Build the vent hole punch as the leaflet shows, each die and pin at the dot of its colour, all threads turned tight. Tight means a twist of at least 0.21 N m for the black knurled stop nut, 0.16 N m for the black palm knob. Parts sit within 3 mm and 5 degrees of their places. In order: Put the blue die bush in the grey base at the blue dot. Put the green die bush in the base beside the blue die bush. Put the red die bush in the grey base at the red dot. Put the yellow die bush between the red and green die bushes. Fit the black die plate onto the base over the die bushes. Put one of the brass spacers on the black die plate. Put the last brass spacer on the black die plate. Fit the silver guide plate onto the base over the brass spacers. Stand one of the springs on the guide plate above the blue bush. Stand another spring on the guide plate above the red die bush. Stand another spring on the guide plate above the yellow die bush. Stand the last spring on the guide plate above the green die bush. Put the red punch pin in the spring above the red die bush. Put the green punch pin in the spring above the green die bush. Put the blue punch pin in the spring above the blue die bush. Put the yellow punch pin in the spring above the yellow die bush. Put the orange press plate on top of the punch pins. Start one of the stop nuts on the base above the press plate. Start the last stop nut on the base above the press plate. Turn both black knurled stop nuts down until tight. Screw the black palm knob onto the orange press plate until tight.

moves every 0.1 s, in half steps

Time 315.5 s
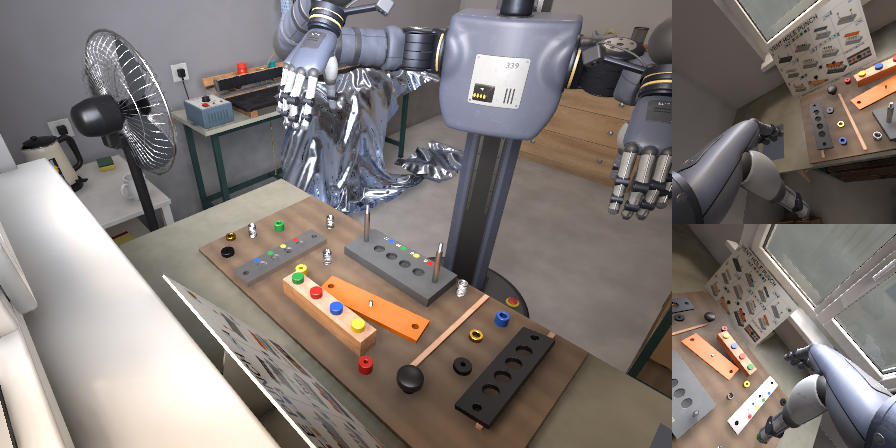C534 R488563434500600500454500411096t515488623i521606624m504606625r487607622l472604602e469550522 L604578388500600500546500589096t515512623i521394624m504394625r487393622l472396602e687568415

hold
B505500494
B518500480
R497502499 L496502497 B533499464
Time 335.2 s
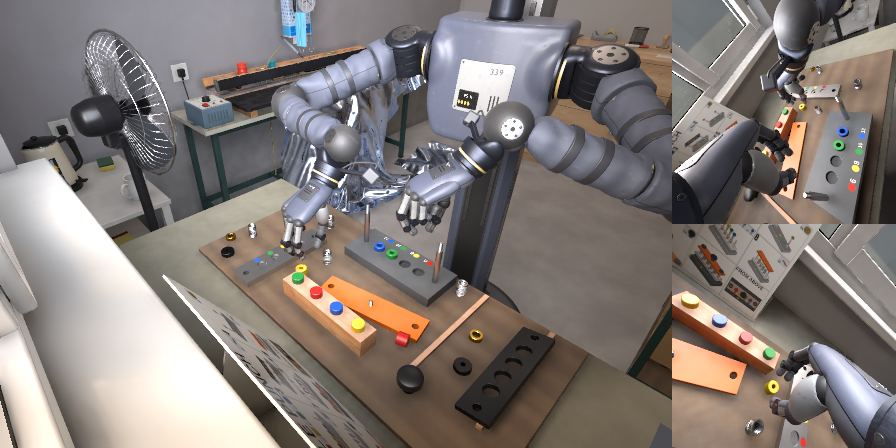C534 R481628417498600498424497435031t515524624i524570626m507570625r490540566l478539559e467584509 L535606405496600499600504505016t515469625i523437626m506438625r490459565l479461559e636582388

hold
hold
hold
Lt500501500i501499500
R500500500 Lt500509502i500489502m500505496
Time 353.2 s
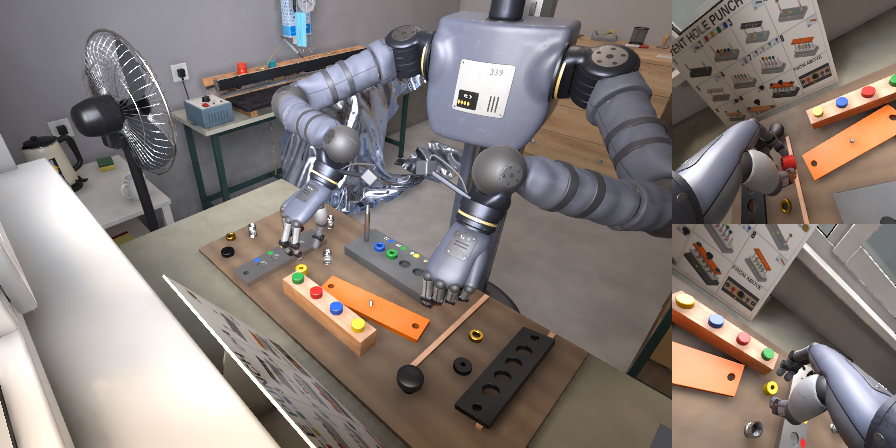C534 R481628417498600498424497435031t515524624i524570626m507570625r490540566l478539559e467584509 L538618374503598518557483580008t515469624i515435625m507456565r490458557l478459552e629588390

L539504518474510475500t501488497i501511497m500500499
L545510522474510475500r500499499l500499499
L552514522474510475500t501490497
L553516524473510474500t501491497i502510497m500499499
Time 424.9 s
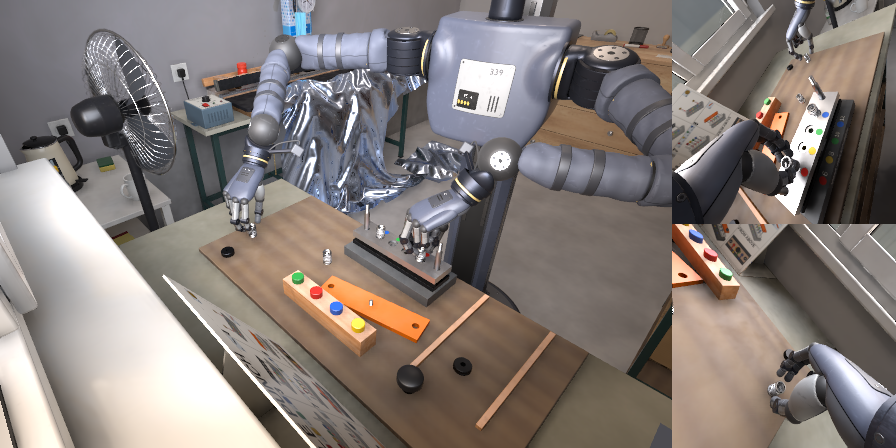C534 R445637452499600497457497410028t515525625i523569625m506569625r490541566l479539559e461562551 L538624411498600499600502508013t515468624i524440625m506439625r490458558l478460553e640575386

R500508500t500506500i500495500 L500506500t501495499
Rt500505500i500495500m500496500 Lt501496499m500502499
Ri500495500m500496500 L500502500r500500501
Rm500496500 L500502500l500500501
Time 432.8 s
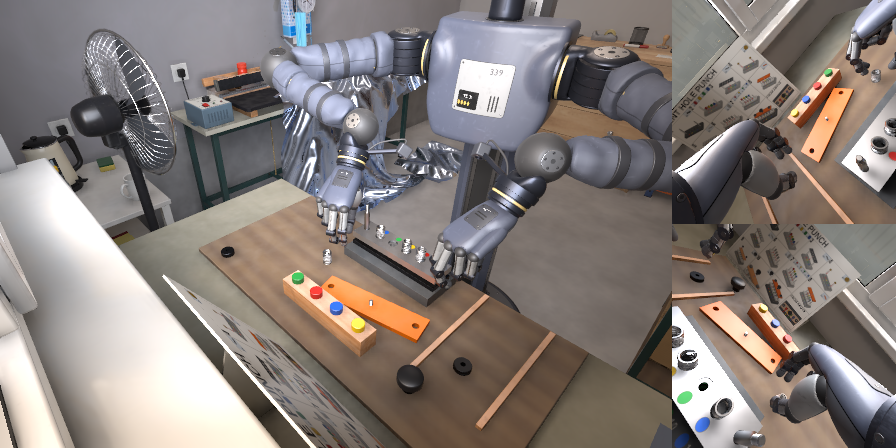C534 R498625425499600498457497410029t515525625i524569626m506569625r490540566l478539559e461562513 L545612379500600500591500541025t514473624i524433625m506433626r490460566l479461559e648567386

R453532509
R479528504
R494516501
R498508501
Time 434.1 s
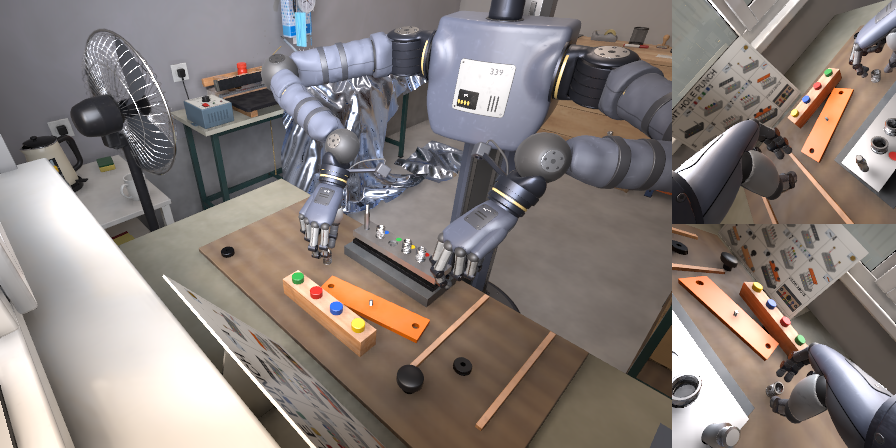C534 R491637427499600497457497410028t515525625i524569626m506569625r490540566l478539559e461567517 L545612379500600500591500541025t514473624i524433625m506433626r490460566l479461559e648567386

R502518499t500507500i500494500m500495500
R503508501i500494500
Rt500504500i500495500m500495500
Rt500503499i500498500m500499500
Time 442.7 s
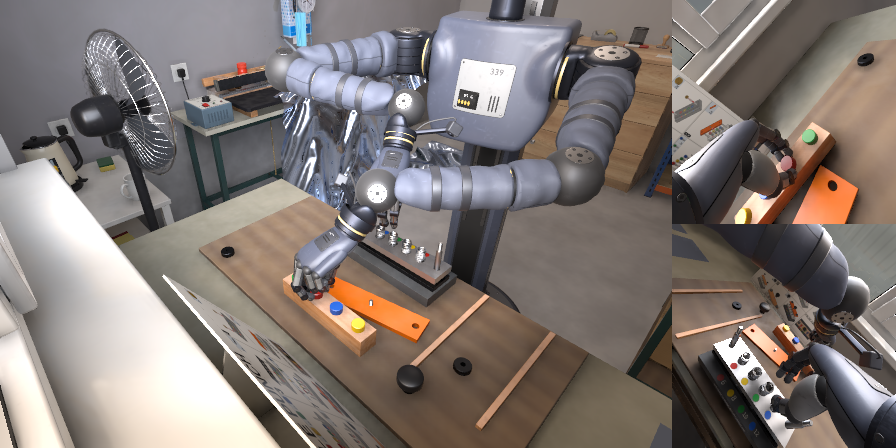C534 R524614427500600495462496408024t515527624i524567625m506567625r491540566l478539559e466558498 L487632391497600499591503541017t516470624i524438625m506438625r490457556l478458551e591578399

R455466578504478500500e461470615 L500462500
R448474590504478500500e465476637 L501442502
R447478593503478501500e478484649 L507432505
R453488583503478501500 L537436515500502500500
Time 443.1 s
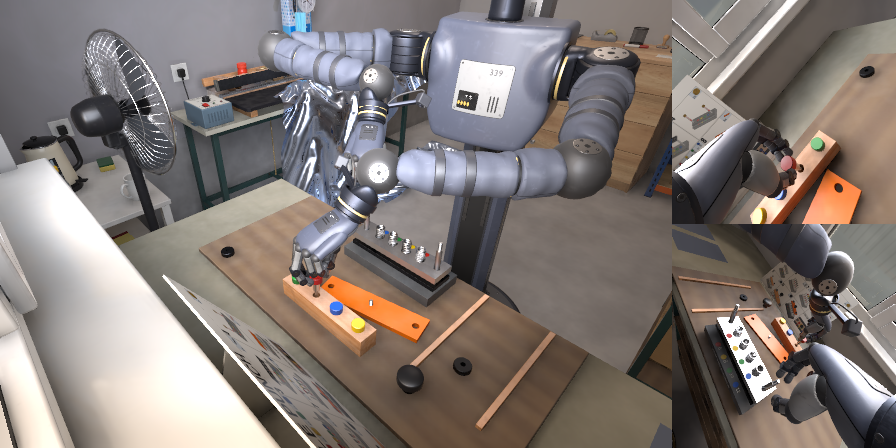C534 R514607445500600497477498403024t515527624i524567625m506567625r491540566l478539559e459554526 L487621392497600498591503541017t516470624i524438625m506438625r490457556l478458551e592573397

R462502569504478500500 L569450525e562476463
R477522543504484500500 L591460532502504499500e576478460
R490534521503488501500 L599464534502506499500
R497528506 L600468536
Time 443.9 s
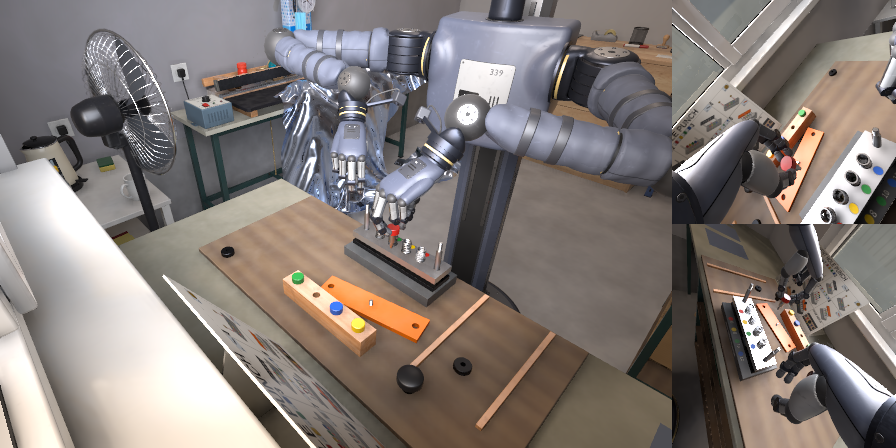C534 R508612456500600500491500400024t515527624i524567625m506567625r490540566l478539559e460556544 L525605406497600499593503536017t515470624i524438625m506437625r490457556l478458551e624566385

L589476533502506499500e574484495
L558498521
L528520510
L509522504
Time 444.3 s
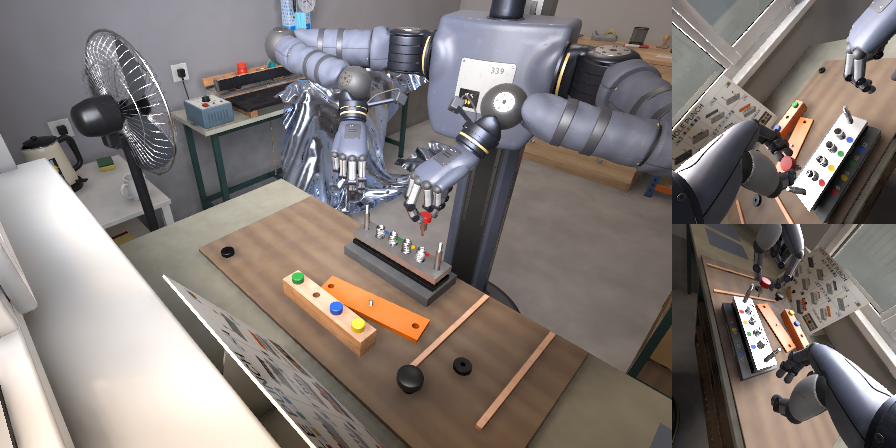C534 R508612456500600500491500400024t515527624i524567625m506567625r491540566l478539559e460556544 L538604411497600499594503534017t515470624i524438625m506437625r490457556l478458551e635565384

L503512501
L501506502
hold
hold
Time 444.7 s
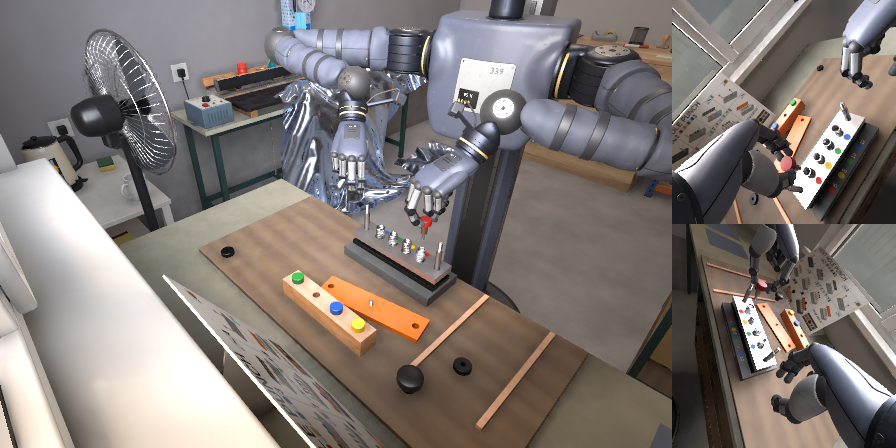C534 R508612456500600500491500400024t515527624i524567625m506567625r491540566l478539559e460556544 L538605411497600499594503534017t515470624i524438625m506437625r490457556l478458551e636566385

hold
hold
hold
R492504484500506500500t500496500i500503500m501504500 L502504499499502498500
R481508463500512500500 L501510497
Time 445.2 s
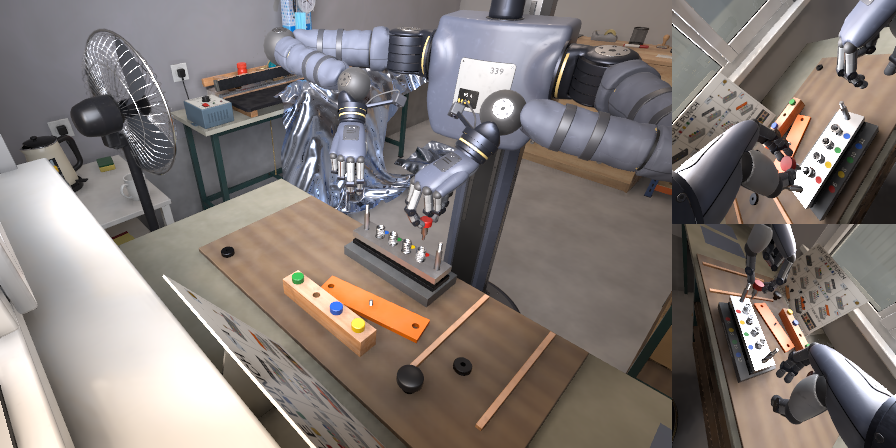C534 R507613454500600500488500401028t515526624i524568625m506568625r491540566l478539559e460556543 L538606411498600499594502533017t515470624i524438625m506437625r490457556l478458551e636566385

R467514441500522500500i500503500 L501518497
R459518425498528501500m500501500 L499526498
R451520415498532501500 L500528500
R449520411498532501500 L500528500
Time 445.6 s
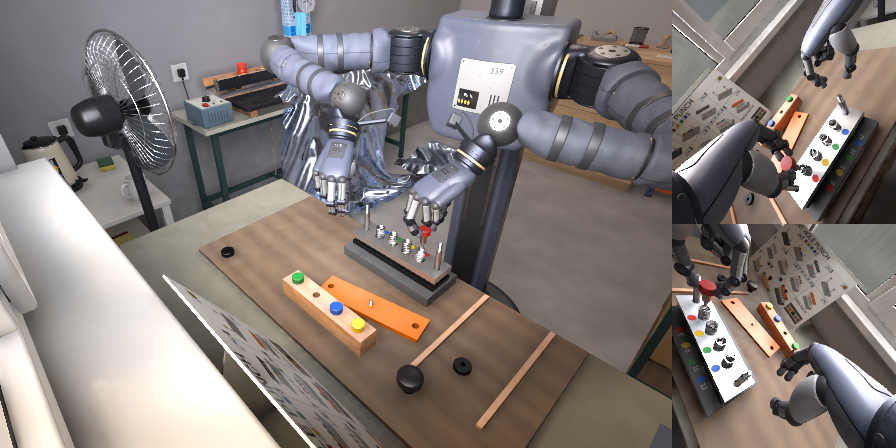C534 R497617437500600499468500405032t514524624i524570625m507570625r490540566l478539559e459558529 L538611411498600499594502533017t515470624i524438625m506437625r490457556l478458551e636569385

R449520411498534501500e508510419 L502530499
R451520410498534501500e510504420 L502530499
R449520411497534504500 L501526502t501492498
R449518411497532504500 L500518500
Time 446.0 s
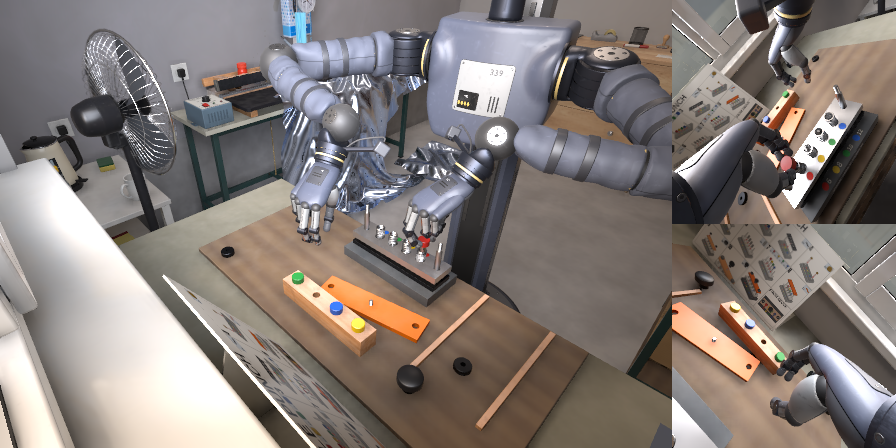C534 R487621418499600499446498416032t514524624i524570625m506570625r490540566l478539559e461560512 L538617411498600499594502533017t515470624i524438625m506437625r490457556l478458551e636573385

R451520415498532501500 L500514500
R454518420498530501500e528514427 L501512502
R467514441498522501500e524506442 L501510502
R480508461498514501500 L500508500
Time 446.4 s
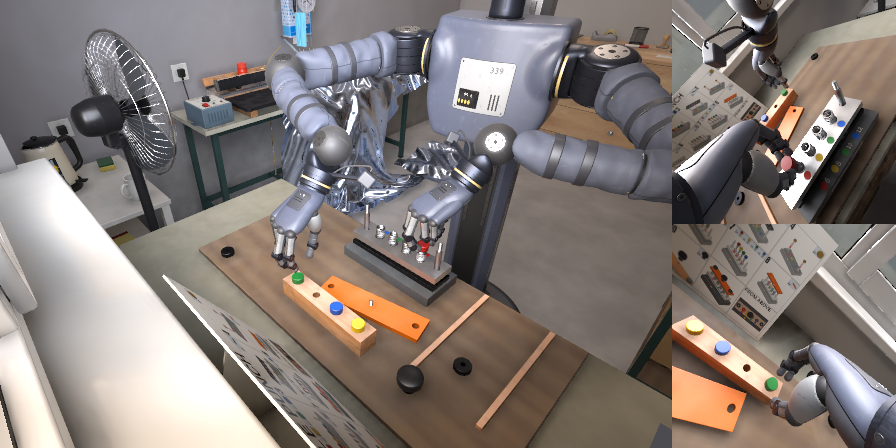C534 R479624403499600499431498428032t514524624i524570625m506570625r490540566l478539559e466563498 L539620411498600499594502533017t515470624i524438625m506437625r490457556l478458551e637573386

R488504481498508501500 L501506502
R493502490
R496500497499502503500
hold
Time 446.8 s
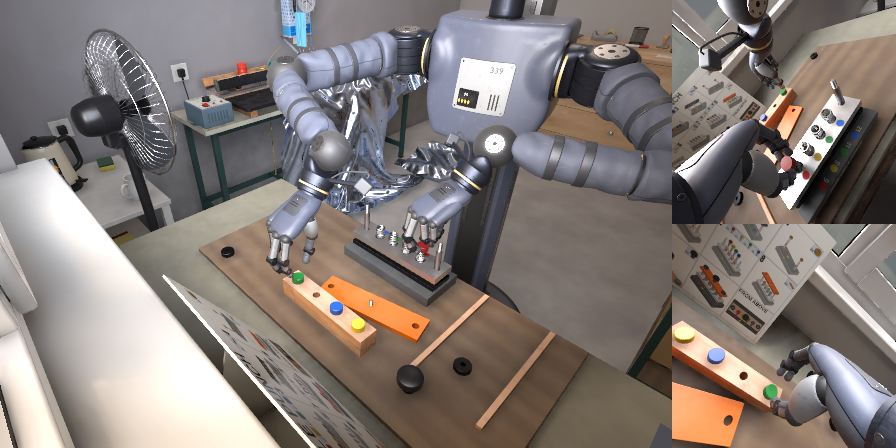C534 R477625401498600498429497430032t514524624i524570625m506570625r491540566l478539559e468564495 L538621411498600499594502533017t515470624i524438625m506438625r490457556l478458551e637574386

R500500500500500500500
R500500500
hold
hold
Lt500496499i500502500m500502499
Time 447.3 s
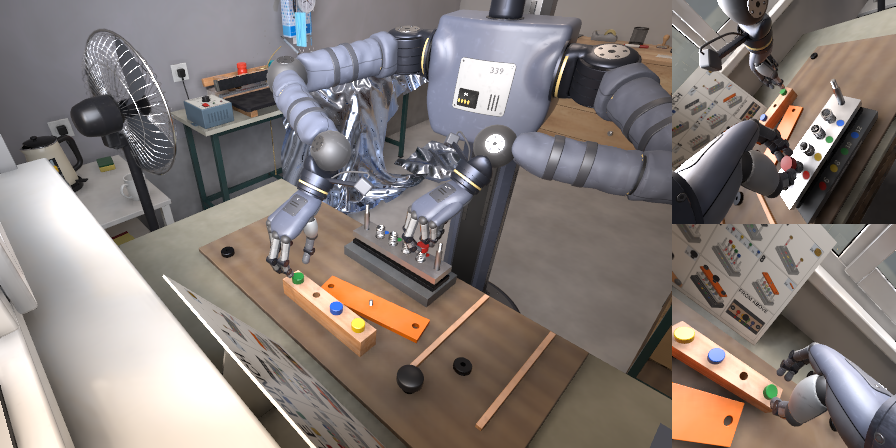C534 R477625401498600498429497430032t514524624i524570625m506570625r491540566l478539559e468564495 L539621411498600499594502533017t515470624i524438625m506437625r490457556l478458551e637574386

Lt501500500i500501500m500501500
Lt500502500i500498500m500498500
L500500500t500503500i500497500m500497500
Lt500503500i500496500m500496500
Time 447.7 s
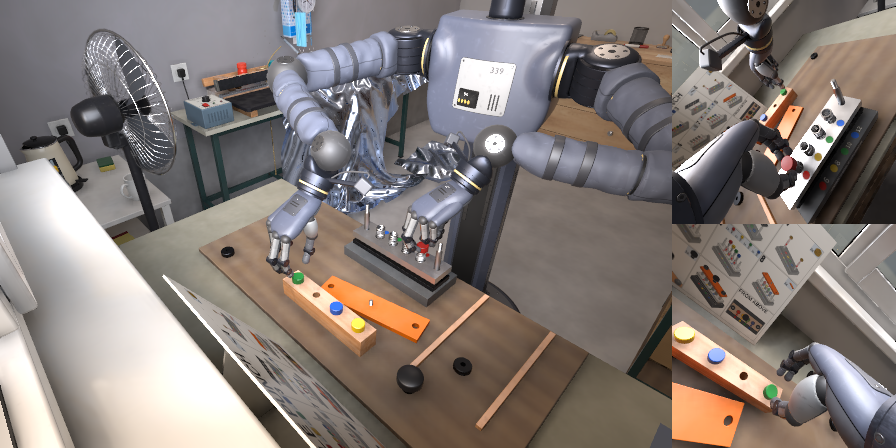C534 R477625401498600498429497430032t514524624i524570625m506570625r491540566l478539559e468564495 L538621411498600499594502533022t515473624i524436625m506435625r490457556l478458551e637574386

Li500497500
Li500497500m500497500r500501504l500500502
Lt500501500l501502505
R503506501 L500488500i500498500r500503505l500501503
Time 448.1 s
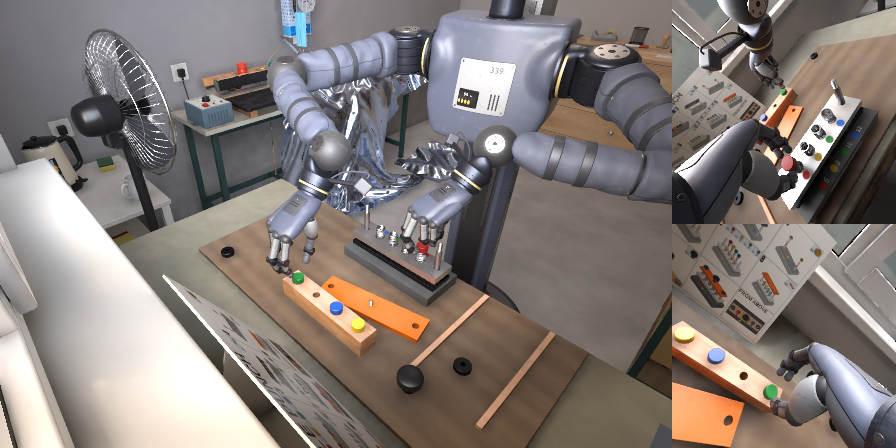C534 R477625401498600498429497430032t514524624i524570625m506570625r490540566l478539559e468564495 L539620411498600499594502533027t515474624i524432625m506432625r490458560l478459554e637574386

R504520503 L500470500r500502504l501502505
R505530502 L505452488500498500500r500502504l500501504
R503532501 L514444466500496500500r500500502
R500524500t501504500i500496500m500495500 L525454440499494498500r500500502
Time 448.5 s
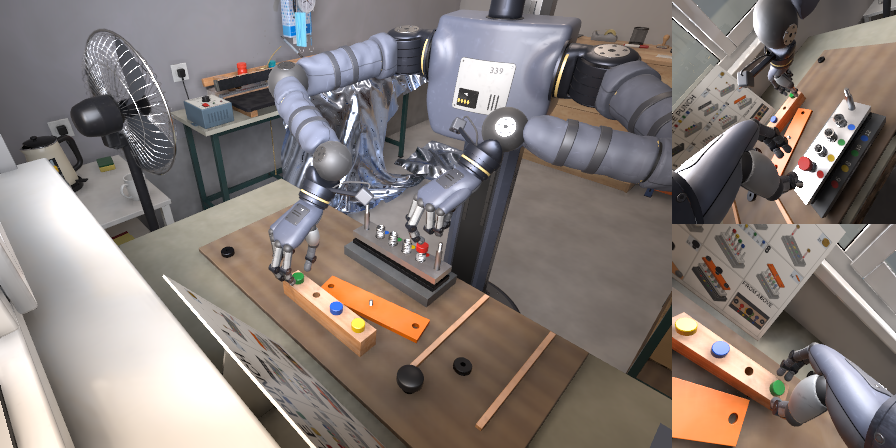C534 R478631401498600498429497430032t514524624i524570625m506570625r491540566l478539559e468566495 L540611406498600499594502535028t515475624i524431625m506431625r490460564l478461559e639569385

R502514499 L535476416e557474502
R502504499i500496500 L542494404502496499500r500500502l501500501e566480506
Rt500503500i500495500m500496500e499492498 L542498399502494499500
L541496402501494497500
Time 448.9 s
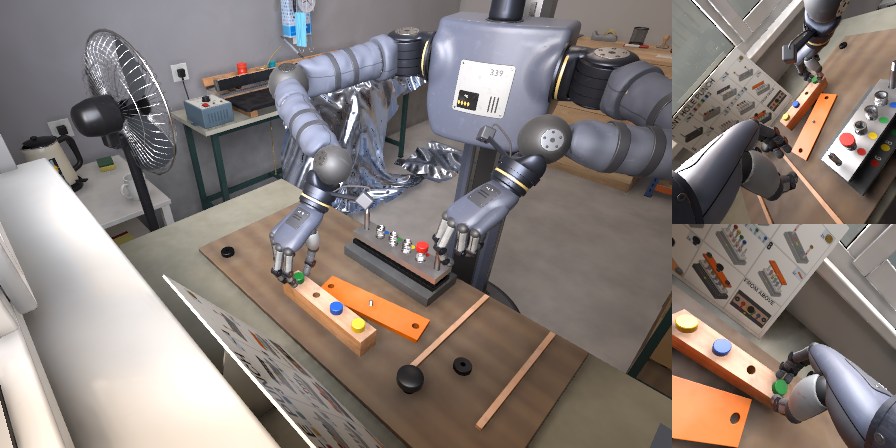C534 R478632401498600498429497430022t515528624i524565625m506565625r491540566l478539559e468567494 L549609386499600500592501539028t515475624i524431625m506431625r490460566l479461560e651565386

Rt500503501m500497500 L539498405499496498500
Rm499500500 L532506423499496498500
Rt500506498i499496499m500496498r500500499l501500499 L520520451500496500500
Rt501512496i499493498m500492497r500500497l501500497 L510522477
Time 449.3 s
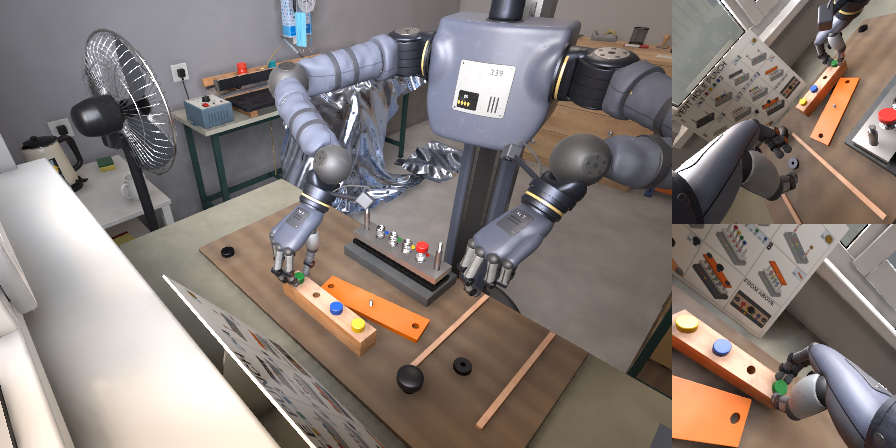C534 R478632401498600498429497430018t515530624i524563625m506564625r491540566l479539559e468567494 L555611372500600500591500541028t515475624i524431625m506431625r490460566l479461560e657565388

Rt501510496i499494498m500493497
Rt501509498m500493498r500500497
Rr500500497l501500497 L501500502
Rt500508498i499496499
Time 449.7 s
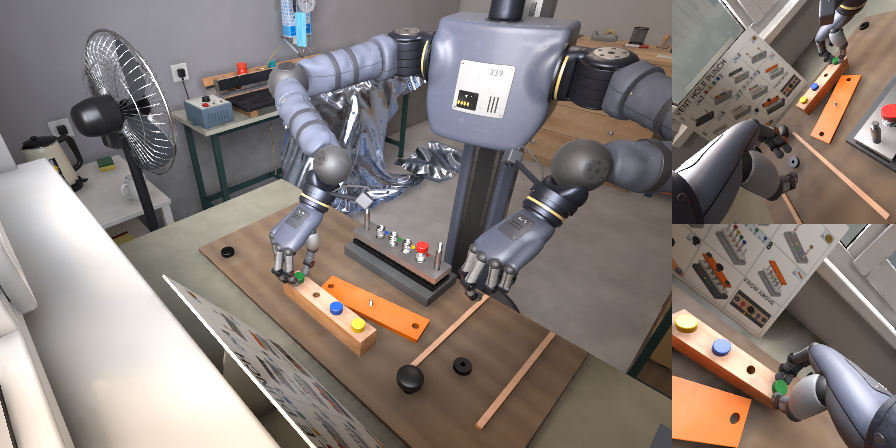C534 R478632401498600498429497430017t515530624i524561625m507563625r491540562l479539555e468567494 L555612371500600500591500541028t515475624i524431625m506431625r490460566l479461560e658566388

R501490502m499494498r499500497
R501474502t500507498m499495498r499500497l500500498
R500454500
R500440500t500506498i500497499r500501498l500501498
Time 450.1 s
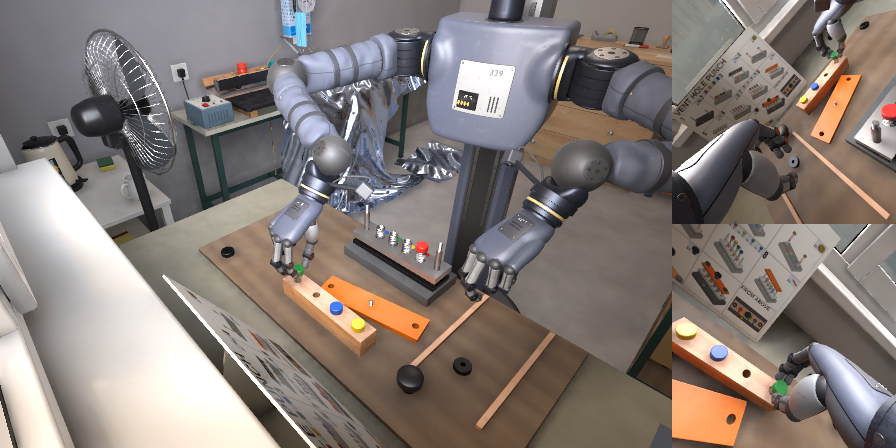C534 R478626401498600498429497430017t515530624i523561625m506563625r490540559l479539553e468565495 L555612371500600500591500541028t515475624i524431625m506431625r490460566l479461560e658566388

R510438506500496500500m500496499
R524448512500488500500t500508498r500501499l500501499
R545460522500482500500t501510497i499496499m500495498r500501499l500501499
R566466531500480500500t501511497m500494498e492478515
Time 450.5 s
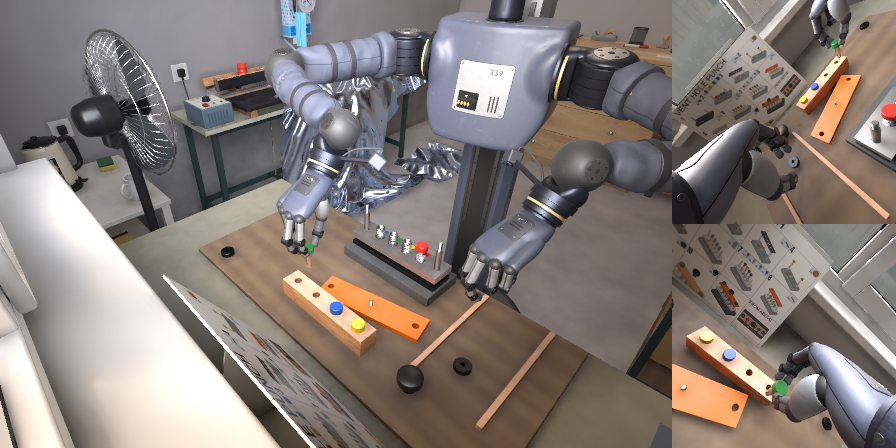C534 R485615405498600498436497423017t515530624i524561625m506563625r490541557l479541552e466560497 L555612371500600500591500541028t515475624i524431625m506431625r490460566l479461560e658566388

R578470538500478500500i499495499r500501499l500501499e492480515
R587470541500476500500r500501499e497482508
R589470542502476499500e498480505
R587468542502476499500
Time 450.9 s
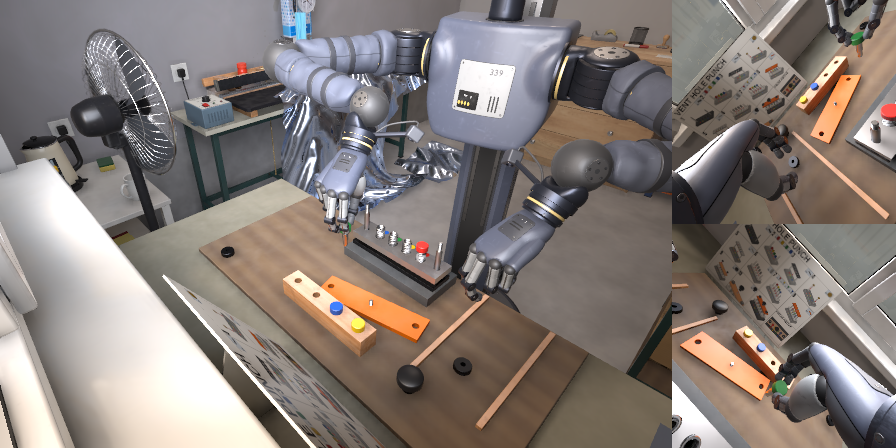C534 R503609413498600497450497413017t515530624i524561625m506563625r490542557l478541551e465556500 L555612371500600500591500541028t515475624i524431625m506431625r490460566l479461560e658566388

R587468542502476499500t501509498i499496499r499501499
R589466542500476500500t501508498
R583472538500476500500
R571480533502478499500i500497499m500495498
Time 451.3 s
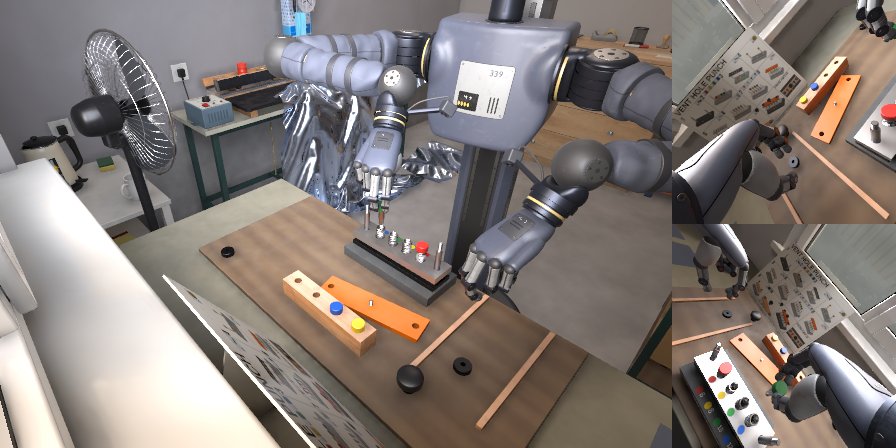C534 R521603422499600497466497406017t515530624i523561625m506563625r490542556l478541551e466553498 L555612371500600499591500541028t515475624i524431625m506431625r490460566l479461560e658566388

R550494523502482499500t500507498r500501500e503488492
R525514514500488500500m500496498
R509522504500494500500
R503516501i499498499
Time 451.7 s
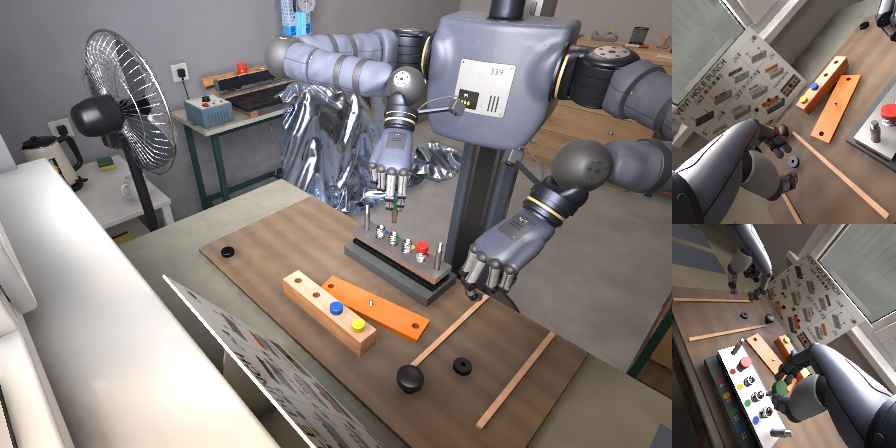C534 R526605424499600497473497404017t515530624i524561625m506563625r490543556l478541551e467552497 L555612371500600500591500541028t515475624i524431625m506431625r490460566l479461560e658566388

R500506500t500508498i499497499
Rt501509498m500495498
Rt501510498i499496499
R500500500m500494498
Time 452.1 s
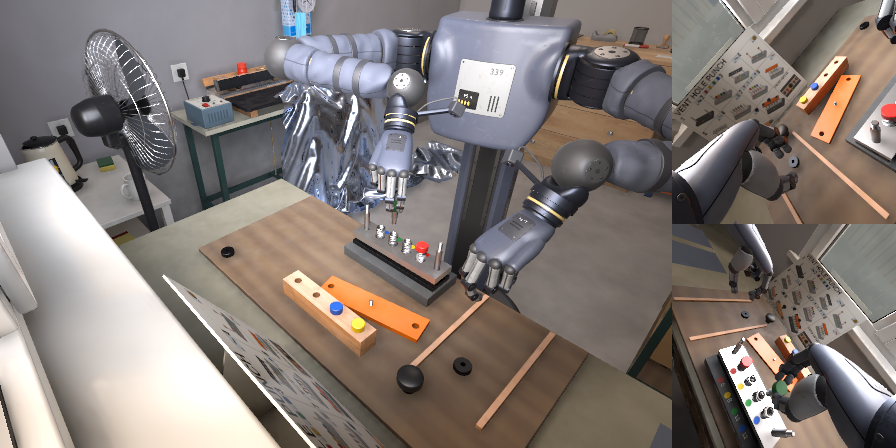C534 R526605424499600497473497404017t515530624i523561625m506563625r490543556l478541551e467553497 L555612371500600500591500541028t515475624i524431625m506431625r490460566l479461560e658566388

hold
Rt501509498m500495498
hold
Rt500507498i500497499
hold
R502502499t500506499m500496499
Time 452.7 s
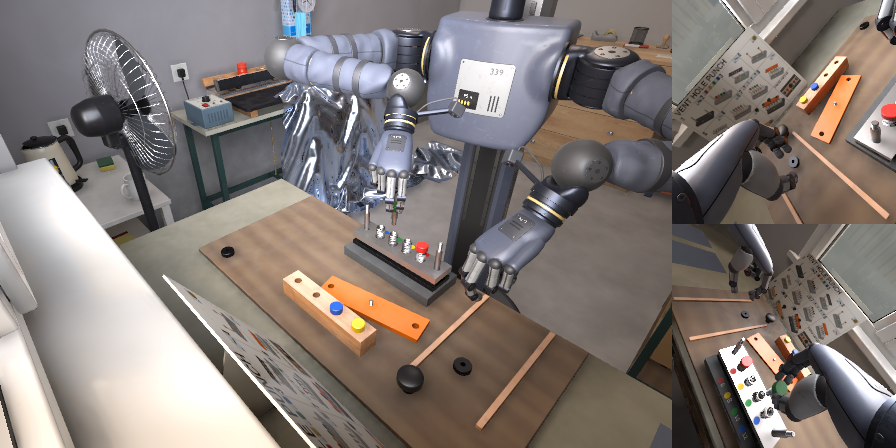C534 R526606424499600497473497404017t515530624i524561625m506563625r490543556l478541551e467553497 L555612371500600499591500541028t515475624i524431625m506431625r490460566l479461560e658566388

R502506499500498500500t500507498i500498499
R502512499
R500520500i499498500l500500501
R500526500r500500501
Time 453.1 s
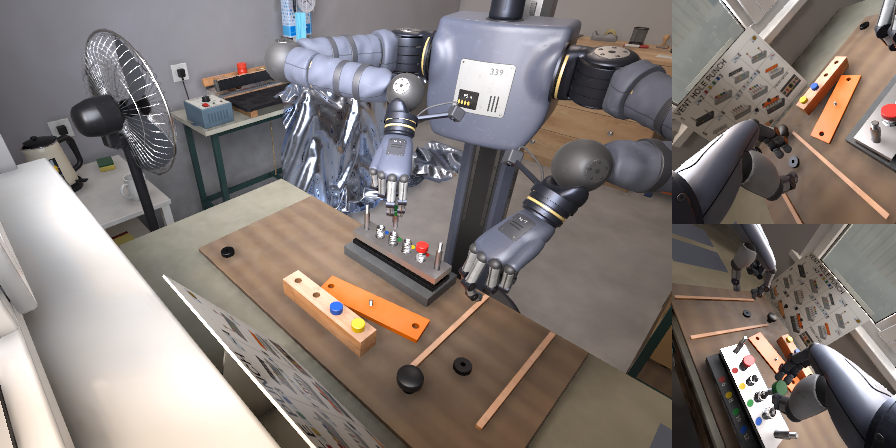C534 R526608424499600497474497404017t515530624i524561625m506563626r490543556l478541551e467555496 L555612371500600499591500541028t515475624i524431625m506431625r490460566l479461560e658566388

R500530500
R501530502
R500530500t501506499
R500526500t501505499
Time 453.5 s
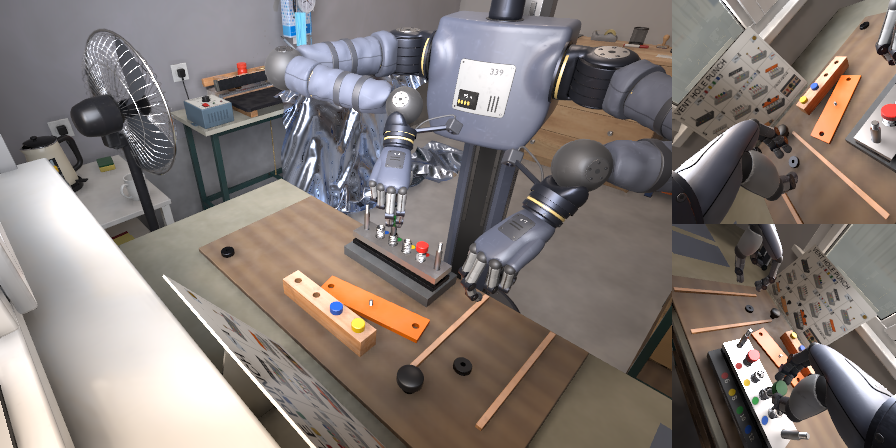C534 R526615424499600497474497404017t515530624i523561626m506563626r490543557l478541552e467559496 L555612371500600500591500541028t515475624i524431625m506431625r490460566l479461560e658566388

R500522500i500498499r500499500l501500501
R501518502t500504499m500497499r500499501
R501514502i500499499l501499501
R500510500r500499501
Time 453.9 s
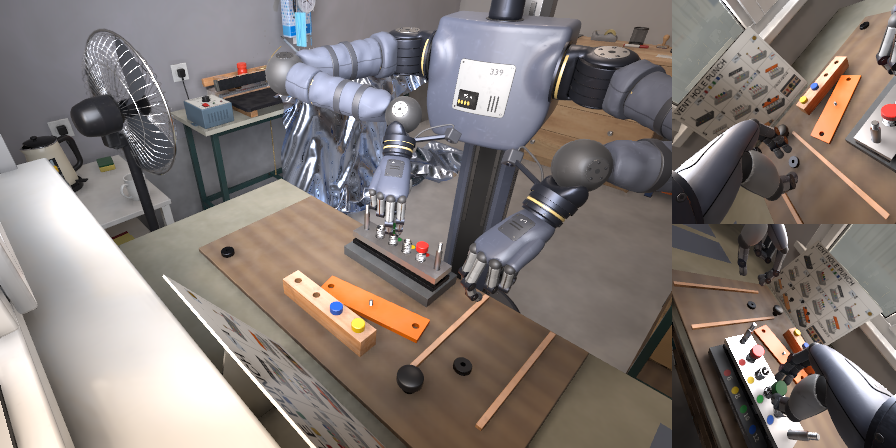C534 R526619424499600497474497404018t515529624i524561625m506563626r490542558l479541553e467562496 L555612371500600500591500541028t515475624i524431625m506431625r490460566l479461560e658566388

R500510500t500506499
R500508500t500507498i499498499m500496498
Rt500508498r500501499l500501500
Ri500497499l500501499
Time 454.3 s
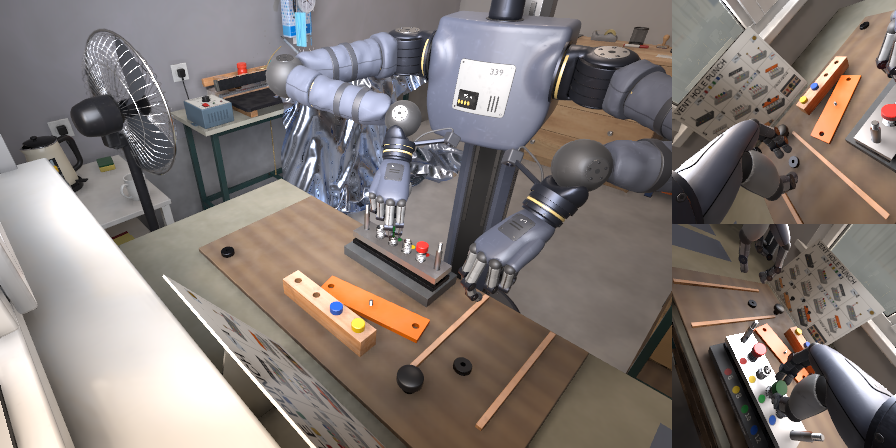C534 R526621424499600497474497404017t515530624i523562625m506563625r490542558l479541553e467563496 L555612371500600500591500541028t515475624i524431625m506431625r490460566l479461560e658566388

Rt500509498i500496500m500495498r500501498
Rt501510497m500494498
Rt500505499i499498500m500497499
Rt500499500i499500499m499500500r500500501l500500501
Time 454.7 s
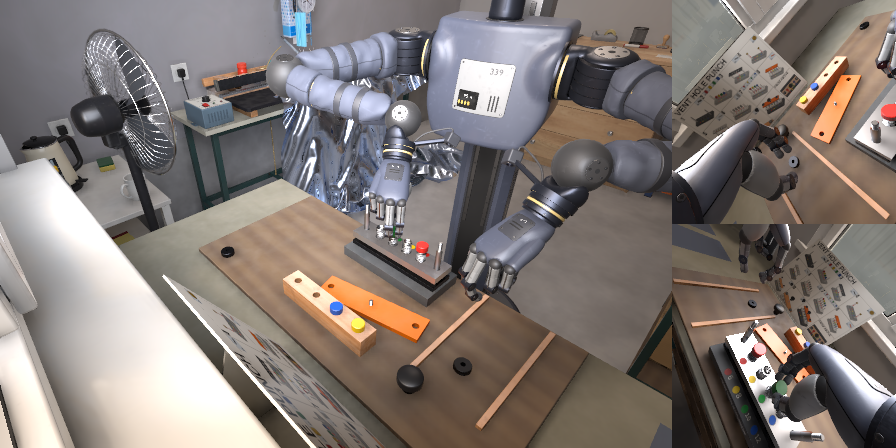C534 R526621424499600497474497404017t515530624i524561626m507563625r490543557l478541552e467563496 L555612371500600500591500541028t515475624i524431625m506431625r490460566l479461560e658566388

Rt500498500i500502499m500502500
Rt500497500i500503500m500503500
Rt500497500i500504500m500504500
Rm500504500
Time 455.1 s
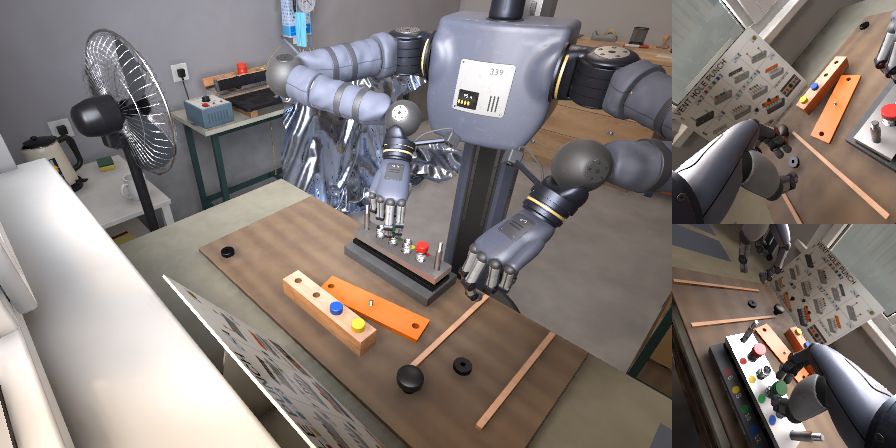C534 R526621424499600497474497404023t515527624i524564625m506566626r490543558l478541553e467563496 L555612371500600499591500541028t515475624i524431625m506431625r490460566l479461560e658566388

Ri500503500r500500502l501498503
Ri500503500r500497504l500499503
R500490500r500497504l500500503
R500472500500502500500r500499503l500500503e499476498
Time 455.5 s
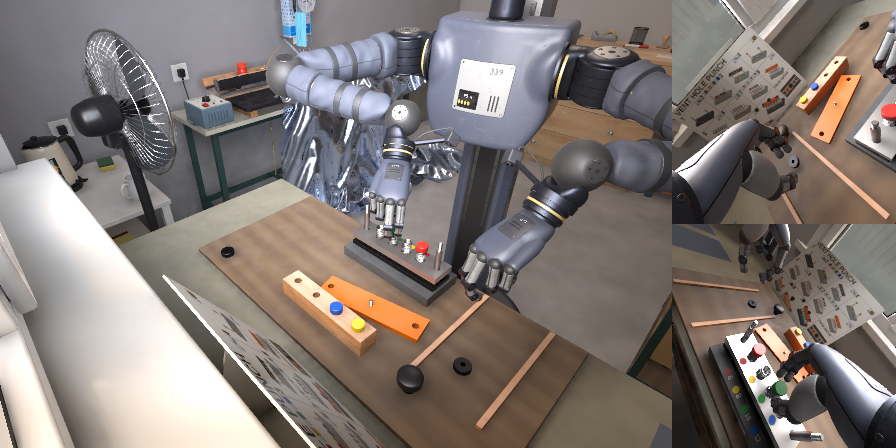C534 R526620424499600497474497404028t515525624i523568625m506569626r490540562l478540556e467562496 L555612371500600500591500541028t515475624i524431625m506431625r490460566l479461560e658566388

R493466490500508500500t500498500i500502500m500501499r500500502
R482474473500514500500r500500502
R468494451499520498500m500501500r500500502l500500501
R454510434500524500500r500500502
